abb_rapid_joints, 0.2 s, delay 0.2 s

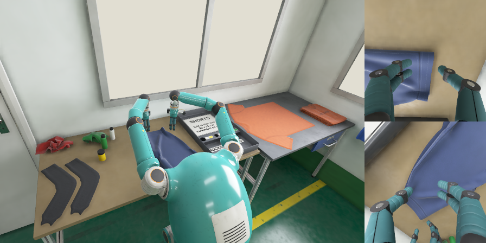R joints 136 54 -76 85 108 -101 -83, 543 -86 940, -2 0 -100, -83 55 2, 50, tips 0 -34 146, 12 33 147, -12 33 147. L joints 142 33 -109 42 -55 88 32, 673 78 883, 0 1 -100, 100 -2 0, 53, tips 0 35 146, 12 -35 147, -12 -35 147. Torso joints 301. Base. Camera -443 450 1727, 71 -44 -55, -48 -88 8
T_ROB_R: MoveAbsJ [135.9,53.8,-75.7,85.2,108.4,-100.9,-82.8], vmax, fine, tool0;
T_ROB_R: g_MoveTo 49.7;
T_ROB_R: Set_thumb [0.0,-34.0,145.6];
T_ROB_R: Set_index [11.5,32.9,146.8];
T_ROB_R: Set_middle [-11.5,32.8,146.5];
T_ROB_L: MoveAbsJ [141.9,33.1,-109.3,41.5,-55.3,88.0,32.2], vmax, fine, tool0;
T_ROB_L: g_MoveTo 52.6;
T_ROB_L: Set_thumb [0.0,35.1,145.9];
T_ROB_L: Set_index [11.5,-34.6,146.7];
T_ROB_L: Set_middle [-11.5,-34.5,146.7];
Set_torso [300.6];
Set_base [0.0,0.0,0.0];

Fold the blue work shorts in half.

T_ROB_R: MoveAbsJ [133.4,43.3,-75.7,65.5,101.8,-100.6,-108.9], vmax, fine, tool0;
T_ROB_R: g_MoveTo 52.3;
T_ROB_R: Set_thumb [0.0,-35.5,145.6];
T_ROB_R: Set_index [11.5,33.2,146.8];
T_ROB_R: Set_middle [-11.5,34.2,146.5];
T_ROB_L: MoveAbsJ [141.0,33.7,-109.4,41.7,-55.5,87.5,31.9], vmax, fine, tool0;
T_ROB_L: Set_thumb [0.0,35.5,145.7];
T_ROB_L: Set_index [11.5,-34.2,146.6];
T_ROB_L: Set_middle [-11.5,-34.9,146.5];
Set_base [0.0,0.3,0.0];
